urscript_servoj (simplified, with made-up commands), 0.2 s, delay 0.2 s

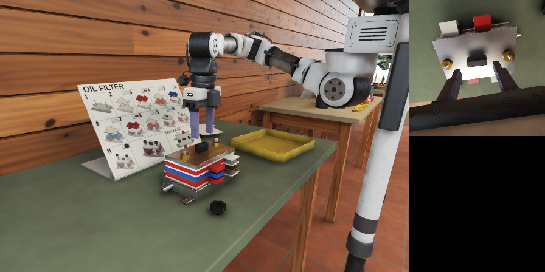R joints 17 108 -83 120 109 -86 100, 521 294 154, 0 0 -100, 6 -100 0, 58. Torso joints 591. Base. Camera 96 832 346, 59 -76 -29, -79 -62 2
servoj([0.2894, 1.8910, -1.4550, 2.0959, 1.9075, -1.5045, 1.7502])
rq_move(119)
set_torso([0.591])
set_base([0.000, 0.000, 0.0000])

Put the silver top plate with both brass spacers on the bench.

servoj([0.2893, 1.8970, -1.4624, 2.0937, 1.9085, -1.4956, 1.8069])
